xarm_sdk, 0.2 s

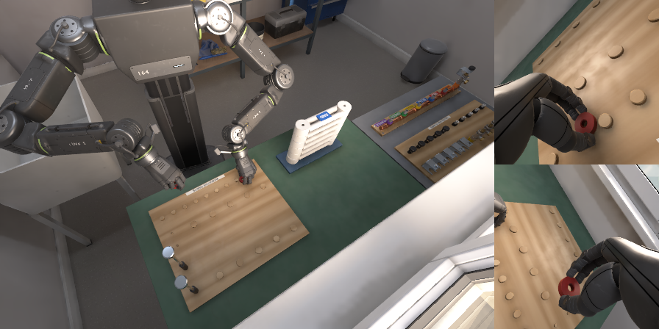R 482 -61 1002, 1 0 -100, 77 63 1, 23, tips 12 17 104, 20 52 105, 5 53 105, -9 36 47, -18 36 43. L 437 178 802, 1 -1 -100, -98 -19 -1, 25, tips 12 -14 105, 20 -52 106, 5 -51 106, -8 -34 55, -18 -33 50. Base. Camera 875 8 1642, -50 21 -84, 35 94 2
right.set_servo_cartesian([482.0, -60.6, 1001.5, 179.6, 0.1, 129.3])
right.set_gripper_position(243)
right.move_thumb(12.3, 16.9, 104.4)
right.move_index(20.1, 52.1, 104.9)
right.move_middle(5.1, 52.9, 105.3)
right.move_ring(-8.6, 36.3, 47.4)
right.move_little(-18.4, 35.5, 43.1)
left.set_servo_cartesian([436.6, 177.6, 801.5, -179.6, -0.6, -79.0])
left.set_gripper_position(265)
left.move_thumb(11.9, -13.9, 105.0)
left.move_index(19.8, -52.1, 105.9)
left.move_middle(5.3, -51.2, 105.7)
left.move_ring(-8.3, -33.8, 55.4)
left.move_little(-17.9, -33.0, 49.9)
base.move(0.0, 0.0, 0.0)

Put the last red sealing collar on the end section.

right.set_servo_cartesian([491.5, -21.0, 1013.8, 179.1, 0.2, 130.3])
right.set_gripper_position(85)
right.move_thumb(13.0, 26.2, 102.7)
right.move_index(19.5, 48.8, 103.9)
right.move_middle(5.0, 47.8, 103.3)
right.move_ring(-8.7, 36.2, 46.5)
right.move_little(-18.1, 35.5, 43.1)
left.set_servo_cartesian([437.2, 178.6, 801.9, -179.4, -0.5, -79.0])
left.set_gripper_position(97)
left.move_thumb(12.9, -17.9, 104.0)
left.move_index(19.8, -47.5, 105.7)
left.move_middle(5.3, -50.2, 104.7)
left.move_ring(-8.4, -34.2, 55.5)
left.move_little(-17.4, -33.1, 49.2)
